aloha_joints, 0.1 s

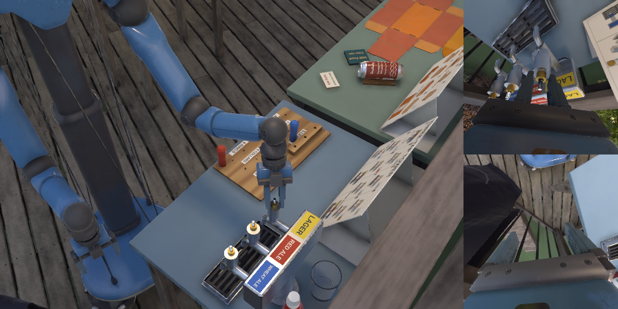R joints -7 9 104 0 -113 7, 478 -165 150, 0 0 -100, 0 100 0, 94. L joints 17 33 84 17 -100 -40, 663 323 259, 35 -20 -92, 49 87 -1, 30. Torso joints 833. Base. Camera 1244 -154 1341, -56 33 -76, 54 84 -4
[0.293, 0.575, 1.469, 0.303, -1.745, -0.706, 0.32, -0.127, 0.159, 1.813, 0.000, -1.972, 0.127, 1.00, 0.833, 0.000, 0.000, 0.000]

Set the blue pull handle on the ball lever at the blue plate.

[0.293, 0.595, 1.496, 0.306, -1.790, -0.692, 0.32, -0.127, 0.159, 1.812, 0.000, -1.971, 0.127, 1.00, 0.833, 0.000, 0.000, 0.000]
